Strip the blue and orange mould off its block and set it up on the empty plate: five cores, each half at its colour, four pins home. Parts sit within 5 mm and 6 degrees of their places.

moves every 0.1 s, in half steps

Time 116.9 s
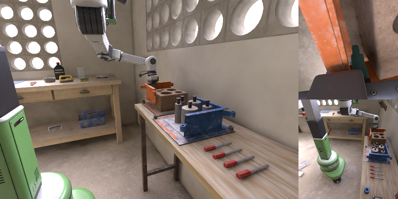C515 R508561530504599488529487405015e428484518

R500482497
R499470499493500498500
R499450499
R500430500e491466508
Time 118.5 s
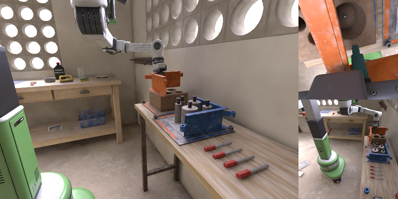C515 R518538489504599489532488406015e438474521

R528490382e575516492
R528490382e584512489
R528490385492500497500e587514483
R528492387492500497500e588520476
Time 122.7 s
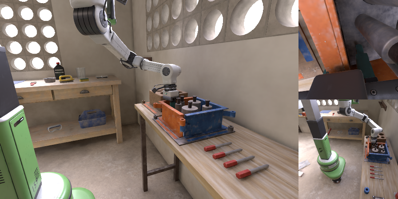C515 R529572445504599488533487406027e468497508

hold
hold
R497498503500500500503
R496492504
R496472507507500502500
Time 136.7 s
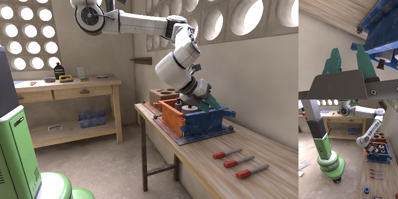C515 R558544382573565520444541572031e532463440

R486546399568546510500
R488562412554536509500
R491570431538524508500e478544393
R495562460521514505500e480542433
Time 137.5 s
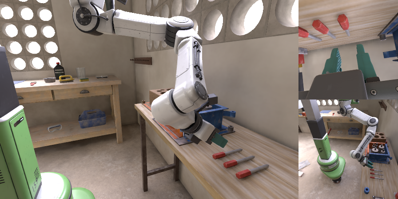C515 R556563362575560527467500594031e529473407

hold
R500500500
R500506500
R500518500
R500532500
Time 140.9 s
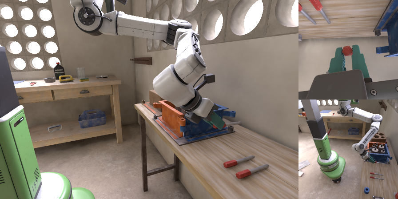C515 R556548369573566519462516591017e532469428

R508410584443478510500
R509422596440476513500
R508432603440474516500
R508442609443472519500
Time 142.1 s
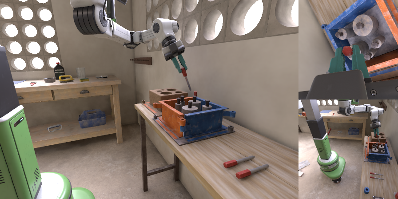C515 R537511429538585464408539496017e468467518

R391478569462470542500e341528528
R390496570467474540500e343534510
R400522563475478535500e354542496
R420556549484486527500e384550484
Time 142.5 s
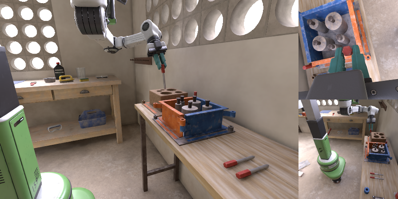C515 R517508442525583450405512472017e434474521

R446572533490492518500e420546480
R471564516e456536484
R489542505e485522490
R497520500e499508496
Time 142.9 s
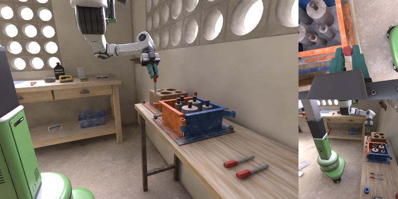C515 R507521448520582446406501467017e423482517

hold
hold
hold
R500512500499500501500
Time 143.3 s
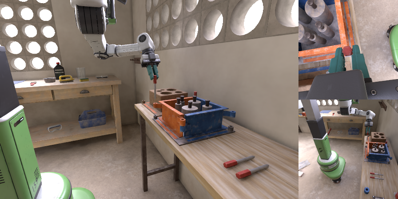C515 R507522448519582446406500467017e423482517

R500526500
R500532500
R500528500
R500524500
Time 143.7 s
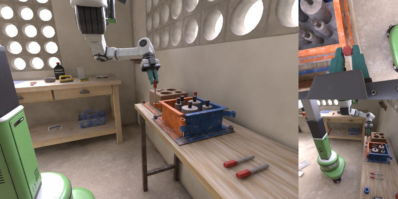C515 R507529448519582446406500467017e422486516

R500520500
R500512500
hold
hold
hold
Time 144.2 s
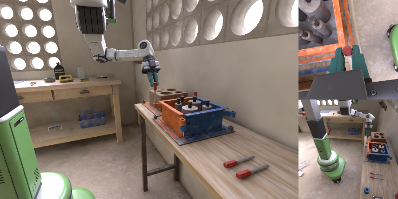C515 R507531448519582446406500467017e422488515

R500516500
R500534500
R500550500e495522491
R500556500e495524489
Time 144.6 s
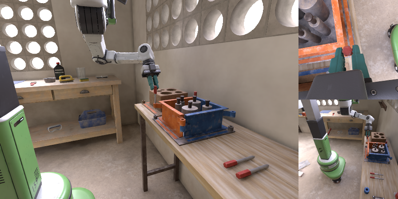C515 R507538448519582446406500467017e421491514

R500554500e495524489
R500544500
R499534501
R499526501
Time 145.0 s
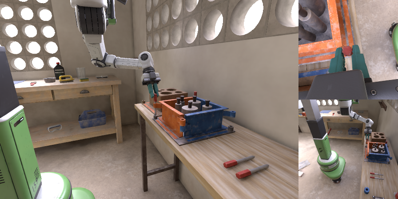C515 R507547448519582446406500467017e420495512

R500516500
R500506500
hold
hold
R500502500501500501514
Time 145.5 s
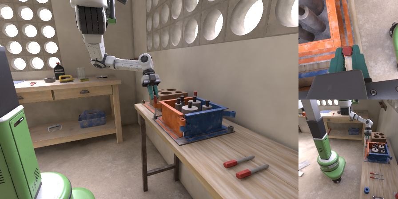C515 R507549448519582445406500467017e420496511

hold
hold
hold
hold
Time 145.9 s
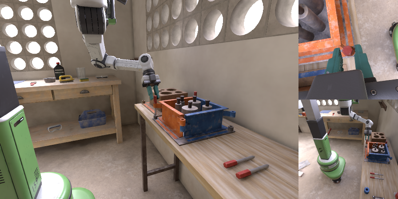C515 R507550448519582446406499467029e420496511

hold
hold
hold
R500474500
R503448497
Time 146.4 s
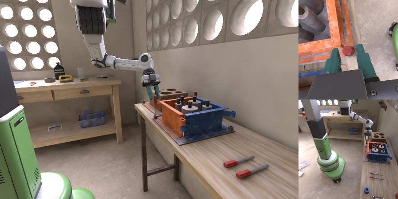C515 R507548448519582446406499467031e420496512

R519436482501502496500
R538440461506506492500
R562458438513512482500
R582480421520518472500e631496510
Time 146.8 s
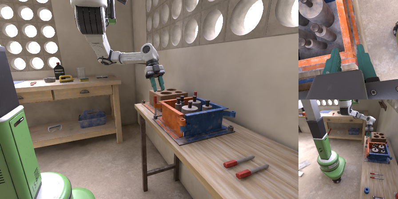C515 R513537443521583448405505470031e433492515

R592496411529526461500e650496497
R592504411536532454500
R589506408543536453500
R585506404549536456500
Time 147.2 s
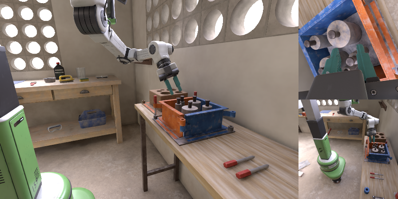C515 R534537422537585464408540499031e466491512

R581504400552536459500
R574504398553534460500
R566506395557534464500
R554506389559534469500
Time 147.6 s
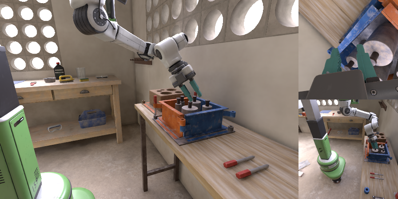C515 R549538400554583485427555540031e503485491

R542504385561534471500
R529504383564532474500
R521512383567530480500
R516522384567528483500
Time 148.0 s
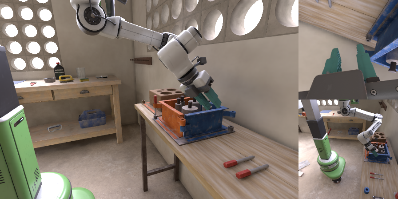C515 R556539379566575503447543573031e528478453

R513538390565524487500e526488300
R510556398558520491500e501506316
R507576421544516494500e480532355
R502588448530510496500e471546400
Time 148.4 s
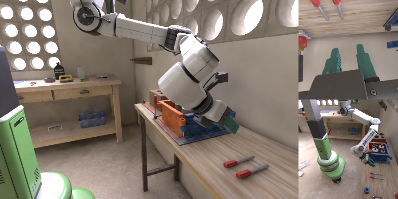C515 R559548356574563523463509593031e529479415

R500576475516506499500
R500552492
R500526500
hold
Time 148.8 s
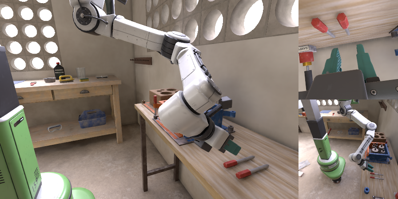C515 R559562351576560527467500594031e525486407

hold
hold
R500512500
R500526500
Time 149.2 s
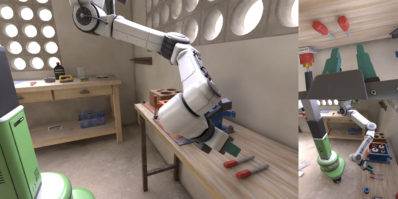C515 R559563351575560526467500594031e525486407

R500542500500498500500
R501548499
R500542500
R500530500
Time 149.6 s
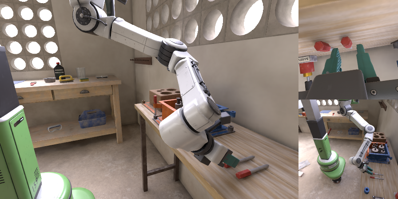C515 R560573351575560527466500594031e522492405

R500522500
R500518500
hold
R499502499
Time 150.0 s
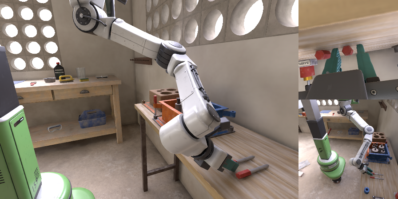C515 R560576351575560527466500594031e521494405

hold
hold
hold
R500500500500500500469
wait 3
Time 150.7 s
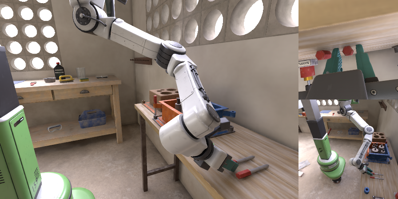C515 R560576351575560527466500594024e521494404

hold
hold
hold
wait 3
R499480501
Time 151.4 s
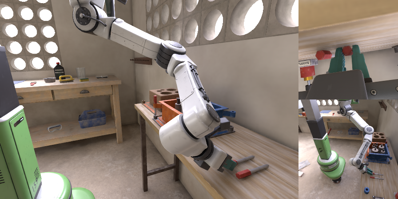C515 R560576351575560527466500594017e521494404

R500456503
R507428510489492497500e526458530
R512414521473482495500e532454553
R521412536451468492500e530466583
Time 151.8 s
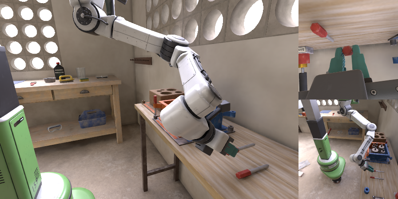C515 R561563353575562526461509592017e526487411

R525420546434456489500
R529432550425448489500
R529442550424446490500
R530448554424444493500
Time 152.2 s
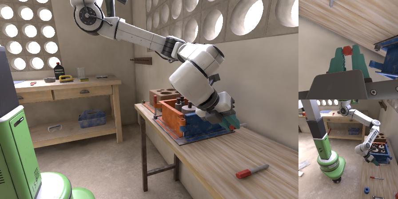C515 R566550362572567519439548562017e528487434

R531448556424444496500
R533452557425442497500e469536591
R531454559428440500500
R531456559429438501500
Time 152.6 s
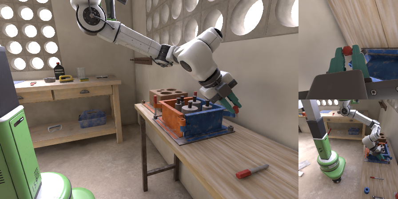C515 R573538375567574508427567490017e521495453

R533456560429438504500
R534458561431438506500
R533458563432436507500
R533460563433434511500e464536521
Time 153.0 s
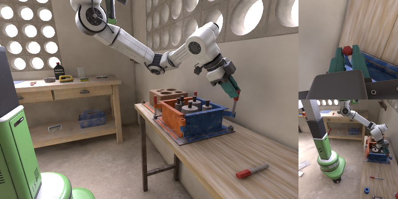C515 R580529388562579498444543429017e511506463

R534460564438436513500
R538460569447444512500
R538466569460456511500
R530484554476474507500
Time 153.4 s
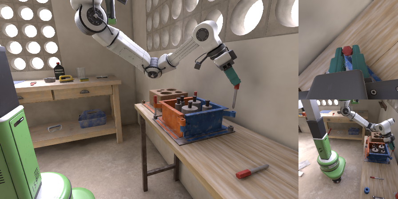C515 R588521403557582491477505403017e507510466

R519502534490490501500
R507508516
hold
R499498499500500500500
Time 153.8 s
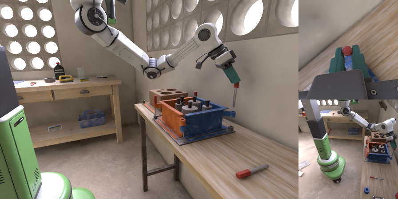C515 R590522407556582489482500402017e505511467

hold
hold
R500512500
R500526500501500499500
